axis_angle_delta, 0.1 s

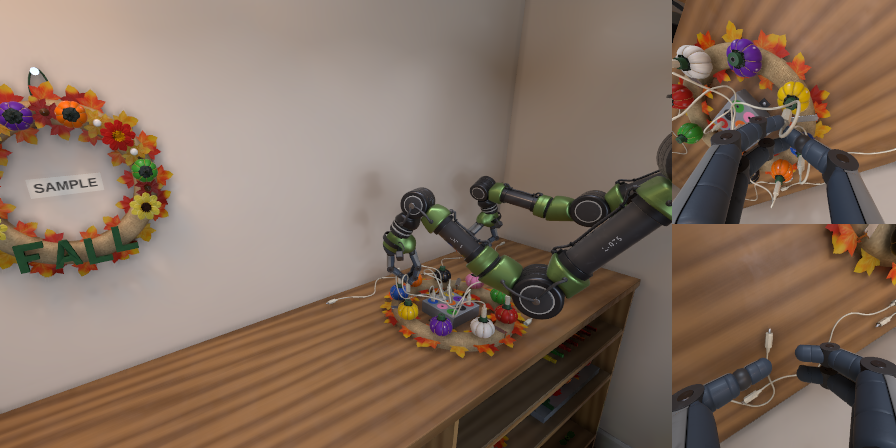R 716 -86 95, 10 25 -96, 34 90 27, 22, tips 0 -20 129, 12 19 130, -12 19 130. L 583 422 160, -7 -23 -97, 72 66 -21, 0, tips 0 6 144, 12 -8 146, -12 1 144. Base. Camera -89 1071 630, 81 -50 -31, -53 -85 -3

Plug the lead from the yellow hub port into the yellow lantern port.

right position: 0.0 0.0 0.0; gripper: 2.2; thumb: 0.0 0.0 0.0; index: 0.0 0.0 0.0; middle: 0.0 0.0 -0.1
left position: -0.1 -0.1 -0.6; rotation: -0.18 -0.98 0.00 2.4; thumb: 0.0 -2.1 -1.3; index: 0.0 2.1 -1.0; middle: 0.0 1.3 -0.8
base: 0.0 0.0 0.0
